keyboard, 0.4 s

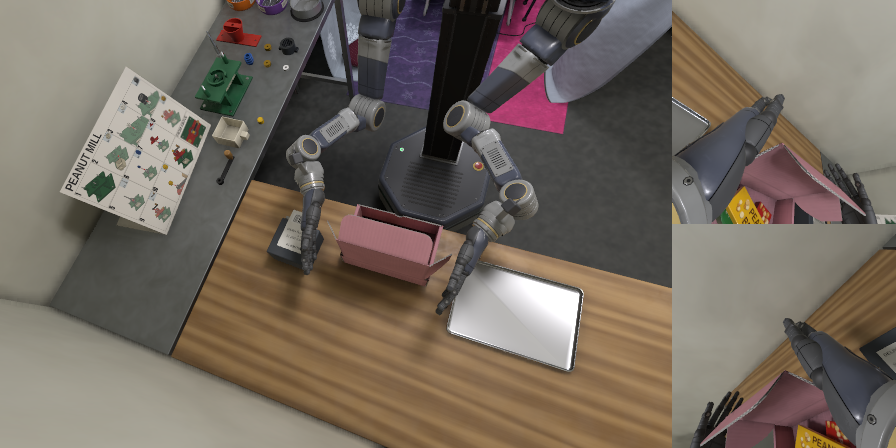R -104 784 268, 76 12 -64, -64 23 -73, 30, tips 56 104 74, 26 143 97, 4 154 102, -18 145 97, -40 122 85. L 83 784 208, -99 12 -2, -5 -22 97, 30, tips 55 -104 74, 26 -143 96, 4 -154 102, -18 -145 97, -40 -123 85. Base. Camera 1008, -13 92 36, 99 14 0

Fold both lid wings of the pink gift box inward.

R> d27 f1 s5 e2 x1 L> a24 f1 w12 q2
